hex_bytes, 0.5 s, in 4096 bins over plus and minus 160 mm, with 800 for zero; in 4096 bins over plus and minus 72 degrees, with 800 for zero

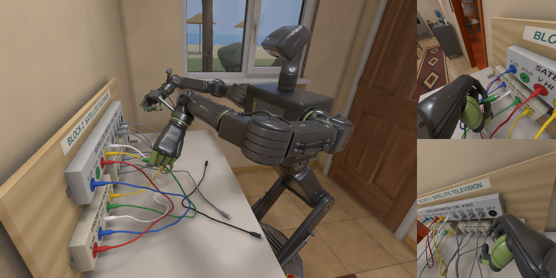R -253 335 932, 12 58 -81, -99 1 -14, 10, tips 17 29 106, 18 65 108, 6 44 74, -10 40 66, -21 39 59. L -162 354 523, -50 87 0, -1 -1 100, 1, tips 19 -35 106, 19 -57 107, 6 -45 62, -10 -43 55, -22 -42 51. Base. Camera 574, 1 45 89, 100 -3 0

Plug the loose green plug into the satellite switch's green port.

800800800800800800E4C800800800800800800800800800800800800800800800AF7698A3D8907F3714FFF80D7B27CA8148407CB800800800800800800800800800800800800
